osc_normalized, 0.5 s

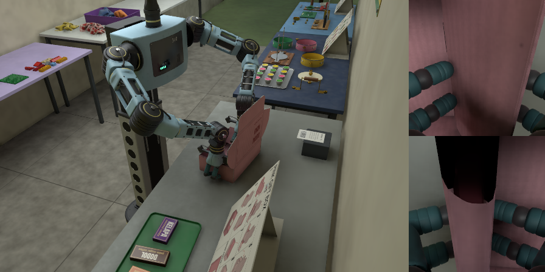R 424 -115 -1, 1 -8 -100, -3 100 -8, 7, tips 19 -6 108, 19 17 107, -19 17 107, -19 -6 107. L 415 122 21, 0 -1 -100, -3 100 -1, 39, tips 19 28 112, 19 -28 112, -19 -28 112, -19 28 112. Base. Camera 1005 -967 919, -49 66 -57, 81 58 -3

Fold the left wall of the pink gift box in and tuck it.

[0.000, 0.000, 0.000, 0.000, 0.000, 0.000, 0.91, 0.000, 0.000, 0.000, 0.000, 0.000, 0.000, 0.000, 0.000, 0.000, 0.000, 0.000, 0.000, -0.005, 0.024, -0.014, 0.014, 0.005, 0.000, 0.34, 0.000, -0.019, -0.019, 0.000, 0.000, 0.000, 0.000, 0.000, 0.000, 0.000, -0.020, -0.020, 0.000, 0.000, 0.000]
